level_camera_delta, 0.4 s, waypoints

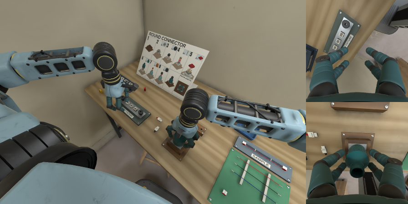R 115 472 202, 0 100 0, 77 0 -63, 53, tips 18 -35 131, 19 35 131, -19 35 131, -19 -35 131. L -143 402 326, 0 100 0, -17 0 -98, 40, tips 18 28 131, 19 -28 131, -19 -28 131, -19 28 131. Base. Camera 1352, 0 77 64, 100 0 0

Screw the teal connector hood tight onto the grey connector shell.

R500500500500500500489t500506500i500495500m500495500r500506500 L500500500500500500499t500500500i500500500r500500500 B500500500
